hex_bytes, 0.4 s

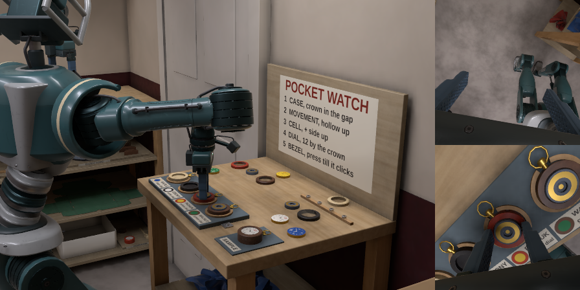R -43 527 1324, 0 100 0, -7 0 -100, 42. L -498 275 1682, 0 100 0, 70 0 -72, 110. Base. Camera 564, 0 29 96, 100 1 0

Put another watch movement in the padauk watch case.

8007FF7B5800800800839800800800800800800000800800800
